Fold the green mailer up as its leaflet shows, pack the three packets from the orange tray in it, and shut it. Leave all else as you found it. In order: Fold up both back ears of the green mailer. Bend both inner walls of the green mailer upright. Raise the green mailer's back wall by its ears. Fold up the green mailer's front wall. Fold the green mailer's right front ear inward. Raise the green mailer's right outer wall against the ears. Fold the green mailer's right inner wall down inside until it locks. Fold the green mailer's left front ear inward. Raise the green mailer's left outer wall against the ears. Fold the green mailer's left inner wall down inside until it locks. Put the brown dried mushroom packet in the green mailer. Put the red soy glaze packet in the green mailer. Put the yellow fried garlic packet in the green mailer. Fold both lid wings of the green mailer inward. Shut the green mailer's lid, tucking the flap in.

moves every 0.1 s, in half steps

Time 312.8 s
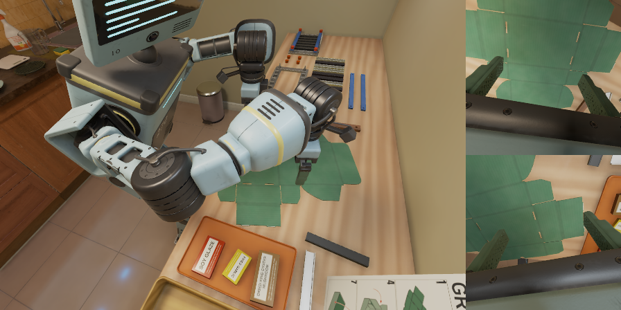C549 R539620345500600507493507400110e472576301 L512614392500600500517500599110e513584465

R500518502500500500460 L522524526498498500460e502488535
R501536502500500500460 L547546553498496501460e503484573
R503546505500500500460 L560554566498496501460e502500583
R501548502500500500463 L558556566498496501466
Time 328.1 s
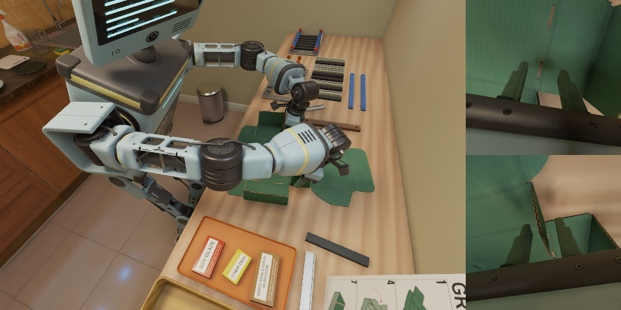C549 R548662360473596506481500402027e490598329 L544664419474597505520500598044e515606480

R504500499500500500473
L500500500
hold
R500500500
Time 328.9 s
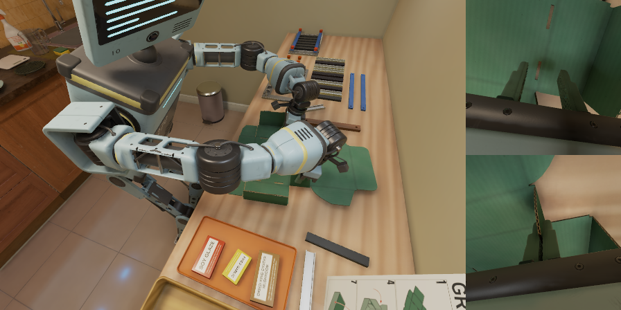C549 R548661360482598503481500402002e488595323 L545664420474597505520500598044e515606480

R487494501494500466500
R489496503494500466500
R488496505492500465500
R487498503492500465500e478470466
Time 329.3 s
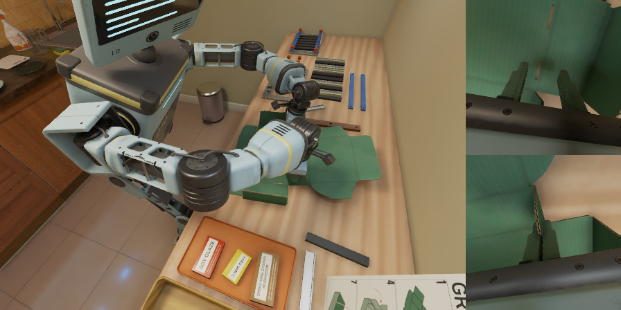C549 R545660360504600499481500402002e483589311 L545664420474597505520500598044e515606480

R487498503492500465500
R487500501492500465500
R489502501492500465500
R489504501492500465500
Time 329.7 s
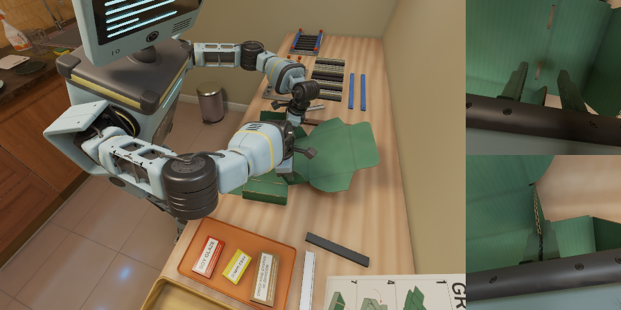C549 R542659361533594493480500402002e478584305 L545664420474597505520500598044e515606480

R487504503492500465500
R487506503492500467500
R487508501492500467500e499506498
R490510500492500467500e500510498
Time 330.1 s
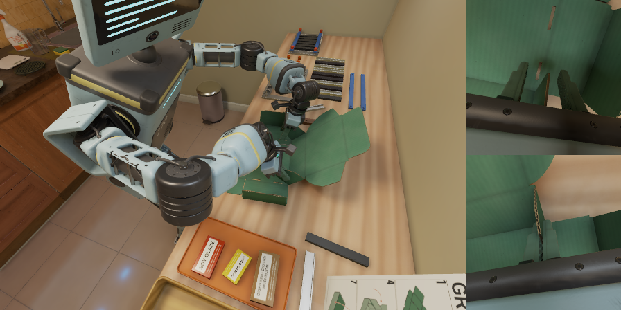C549 R539659361556582489480500402002e476584303 L545664420474597505520500598044e515606480

R490510500491500469500
R494510499495500480500
R499508498498500493500
hold
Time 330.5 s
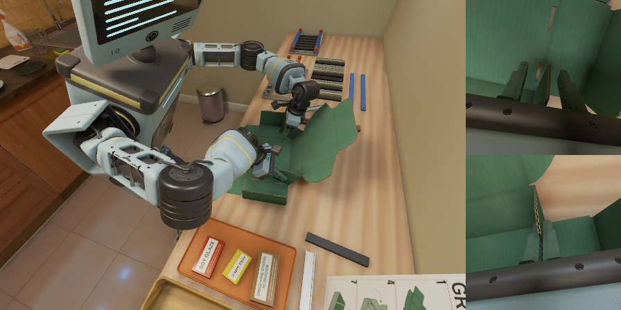C549 R537660362569572488481501402002e476587302 L544664420474597505520500598044e515606480

hold
L507500498500502500482
L511500497500506500460
L507500498500504500463
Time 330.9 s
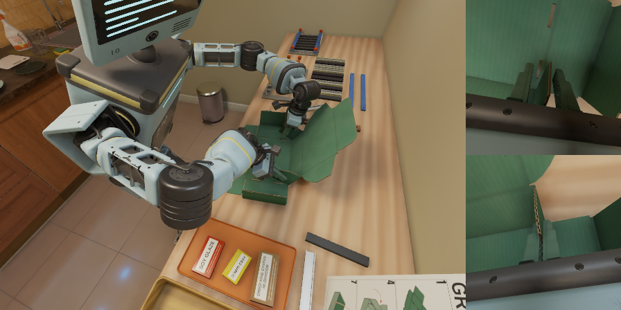C549 R537660362569572487481501402002e476587302 L545664420474597505521500598030e515606479

hold
hold
R503506497500502502538 L502500500500500500500
hold
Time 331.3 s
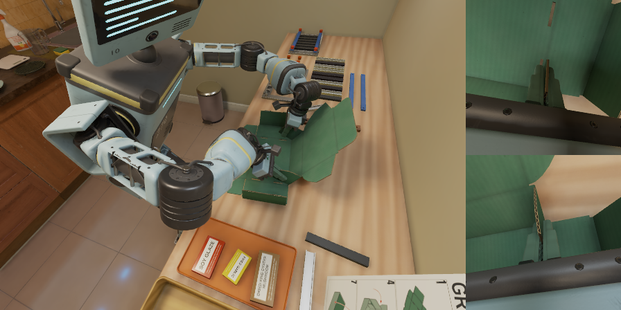C549 R537660362569572488482501402003e476587302 L546664419474597506522500597002e515606478

R502504499
hold
hold
hold
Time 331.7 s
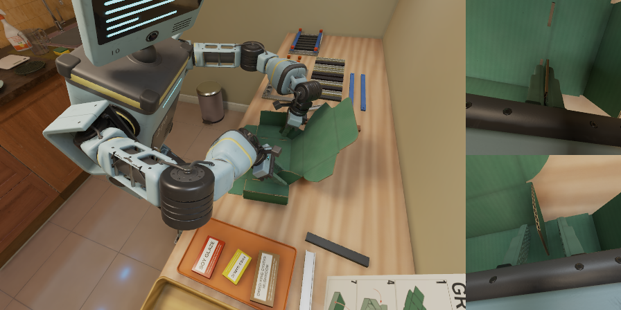C549 R538661362568572487481501402040e477587302 L546664419474596506522500598002e515606478

R498498500498500500516 L500502500499500496500
R485484502 L498508500496500483500
R472470505 L496514501493500469500
R465462508 L493516502491500463500
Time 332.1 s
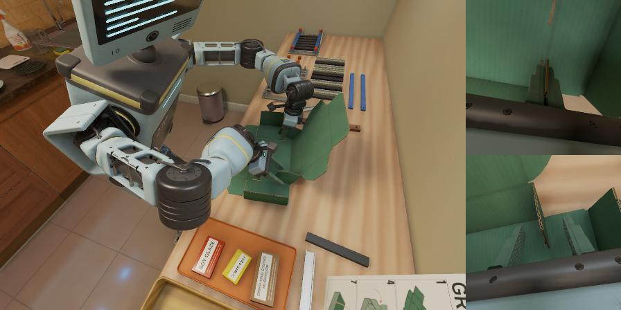C549 R533656362568572487481500402056e476586302 L545665419489599502522500597002e515605484

R468464506e491472494 L493516502491500461500
R481478503 L495516503491500461500
L496518501492500465500
L498522500494500476500e494500523
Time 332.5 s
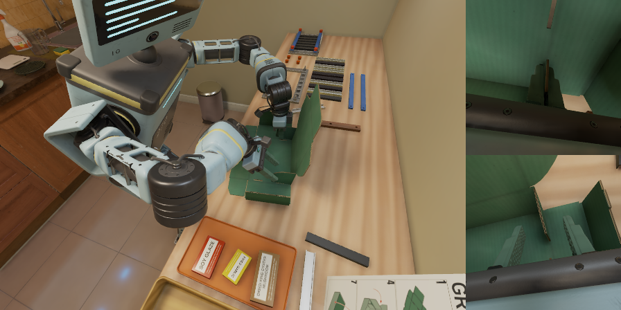C549 R530652363568572486481500402056e474582301 L544668420516599496522500597002e513606494

L498526500497500489500e498502510
L498534501e498514501
L498542501
L500538502
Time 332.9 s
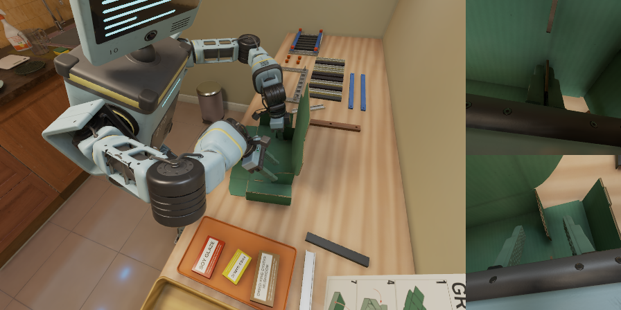C549 R529652363569572486481500402056e475582301 L544669419521598495522500598002e512605496

hold
hold
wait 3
R506502499
R508502500
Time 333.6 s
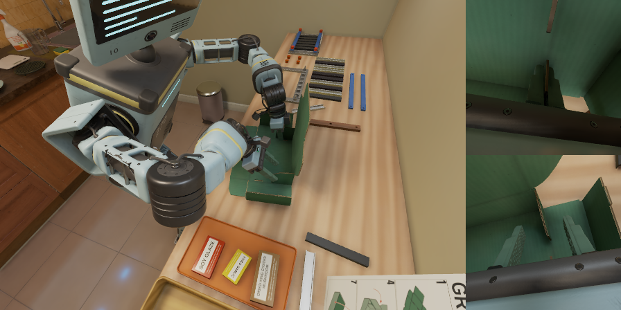C549 R530652363568572486481500402056e475582301 L544669419521598495522500598002e513606495

hold
hold
hold
R494496509494488509500
R481492518488476516500
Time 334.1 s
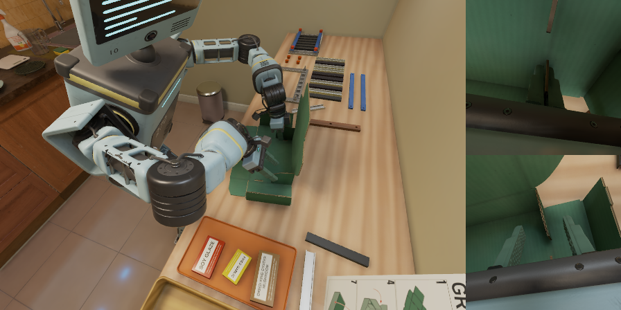C549 R529652364567573487484497401056e475581302 L544669419521598495522500598002e513606495

R476490523485472519500
R476492523483472518500
R476492523483472518500
R476492523485472519500e500464518
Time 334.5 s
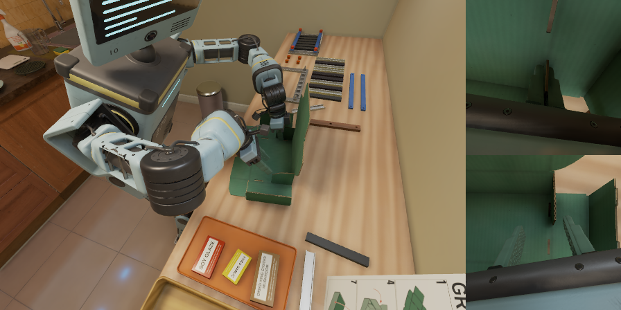C549 R523650369559580491506484401056e474575304 L544669419521598495522500598002e513606495

R476494523485472519500
R478496523483472518500
R478498523485472519500
R479500526485472519500
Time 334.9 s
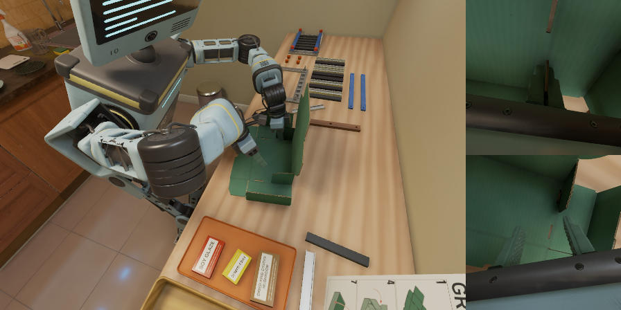C549 R518649373551586492526476407056e475569308 L545669419521598495522500598002e513606495

R481504528488470516500
R480508530490470514500
R480510532492468517500
R482512533492468517500e511494523
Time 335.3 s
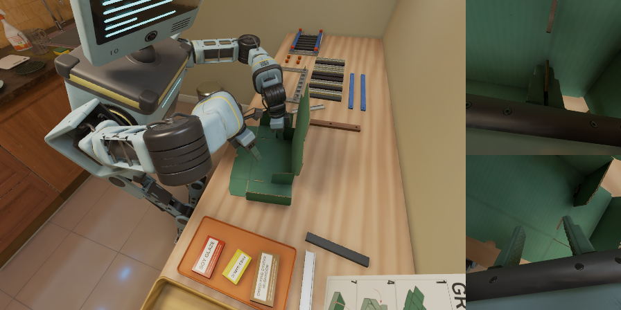C549 R512650380540591495552472419056e477568313 L545669419521598495522500598002e513606495

R481516534494468517500
R481518534494468515500
R481518534492468515500
R481518534492468515500
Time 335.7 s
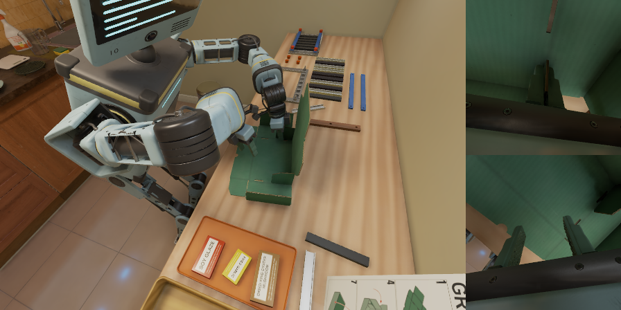C549 R506653387530595498573475436056e480568318 L545669419521598495522500598002e513606495

R481518534492468517500
R484518533492468517500
R485518529492468515500e515506532
R487520530494468515500
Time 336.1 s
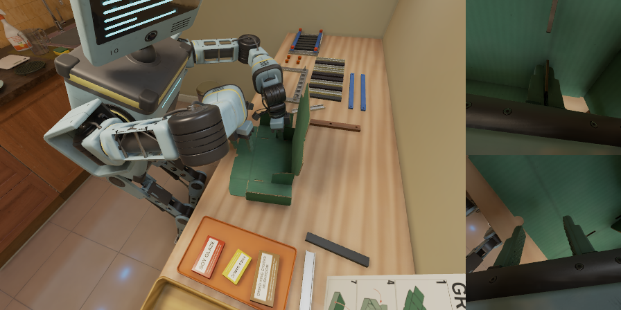C549 R502656394520598497588481457056e484570325 L545669419521598495522500598002e513606495

R489524534496466516500
R493534535498468516500
R499546531499476514500
R503554521500484510500
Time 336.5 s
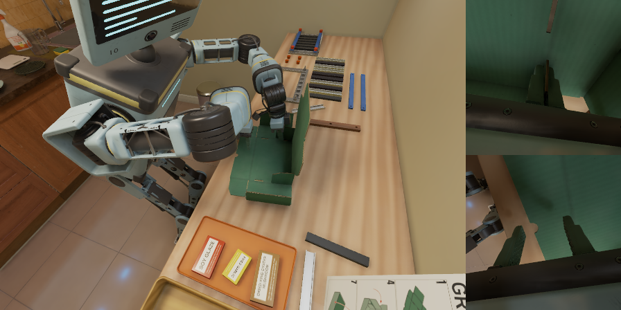C549 R499663401509600498597491478056e488577331 L545669419521598495522500598002e513606495

R504548509501490504500
R504534501e505516505
R502516499500500500500e502502509
hold
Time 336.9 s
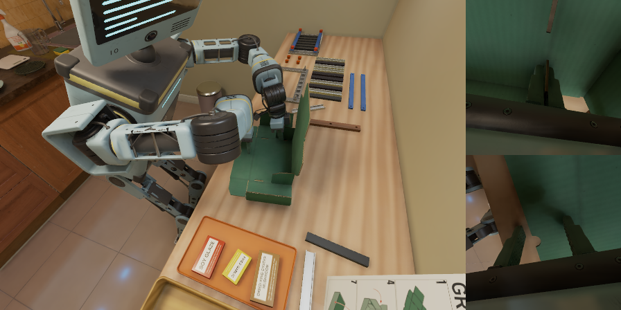C549 R499670403507600499598493482056e490581334 L545669419521598495522500598002e513606495

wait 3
R504504501
hold
hold
R509504496
R516504492500502500500
